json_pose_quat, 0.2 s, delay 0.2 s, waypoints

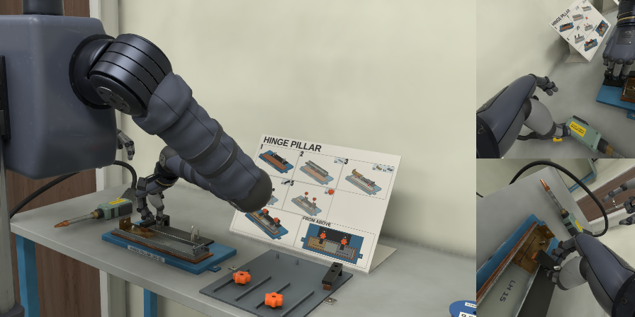R 406 123 50, 24 2 -97, -9 100 0, 16, tips 15 30 124, 24 61 125, 5 61 125, -10 43 56, -22 42 51. L 448 348 169, 10 -27 -96, -78 57 -24, 74, tips 15 -2 125, 23 -91 125, 7 -91 125, -10 -40 66, -22 -39 59. Base. Camera -451 -894 535, 74 63 -23, 65 -76 3
{"right": {"position": [0.406, 0.123, 0.050], "rotation": [0.123, -0.045, 0.991, 0.005], "gripper": 0.016, "thumb": [0.015, 0.030, 0.124], "index": [0.024, 0.061, 0.125], "middle": [0.005, 0.061, 0.125], "ring": [-0.010, 0.043, 0.056], "little": [-0.022, 0.042, 0.051]}, "left": {"position": [0.448, 0.348, 0.169], "rotation": [0.013, 0.440, -0.886, 0.144], "gripper": 0.074, "thumb": [0.015, -0.002, 0.125], "index": [0.023, -0.091, 0.125], "middle": [0.007, -0.091, 0.125], "ring": [-0.010, -0.040, 0.066], "little": [-0.022, -0.039, 0.059]}, "base": [0.000, 0.000, 0.000]}

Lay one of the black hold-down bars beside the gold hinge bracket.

{"right": {"position": [0.406, 0.123, 0.044], "rotation": [0.124, -0.041, 0.991, 0.007], "gripper": 0.001, "thumb": [0.015, 0.044, 0.119], "index": [0.022, 0.054, 0.123], "middle": [0.005, 0.053, 0.122]}, "left": {"middle": [0.007, -0.092, 0.125], "ring": [-0.010, -0.040, 0.065], "little": [-0.021, -0.039, 0.059]}}
